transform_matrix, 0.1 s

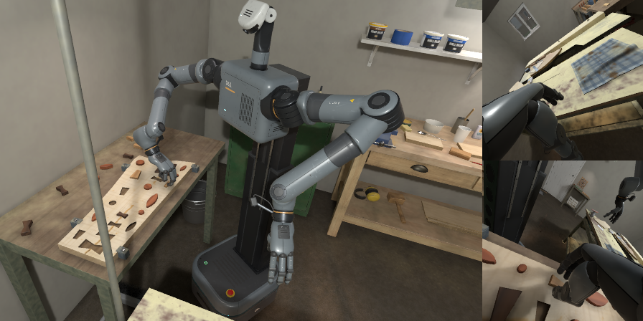R 343 -177 895, -1 1 -100, -31 95 1, 24, tips 17 27 124, 25 68 125, 6 67 125, -13 42 59. L 322 456 984, 1 0 -100, -60 -80 0, 96, tips 17 13 122, 29 -106 123, 6 -107 125, -18 -107 121. Base. Camera 832 809 1725, -57 -62 -54, -77 63 11
right matrix: -0.951 -0.309 -0.013 0.343 -0.309 0.951 0.008 -0.177 0.010 0.011 -1.000 0.895; gripper: 0.024; thumb: 0.017 0.027 0.124; index: 0.025 0.068 0.125; middle: 0.006 0.067 0.125; ring: -0.013 0.042 0.059
left matrix: 0.803 -0.596 0.006 0.322 -0.596 -0.803 0.000 0.456 0.004 -0.004 -1.000 0.984; gripper: 0.096; thumb: 0.017 0.013 0.122; index: 0.029 -0.106 0.123; middle: 0.006 -0.107 0.125; ring: -0.018 -0.107 0.121
base: 0.000 0.000 0.000

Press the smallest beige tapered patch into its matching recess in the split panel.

right matrix: -0.951 -0.309 -0.005 0.347 -0.309 0.951 0.006 -0.188 0.003 0.007 -1.000 0.901; gripper: 0.025; thumb: 0.017 0.026 0.124; index: 0.025 0.069 0.125; ring: -0.013 0.041 0.064
left matrix: 0.803 -0.596 0.005 0.322 -0.596 -0.803 0.000 0.456 0.004 -0.003 -1.000 0.984
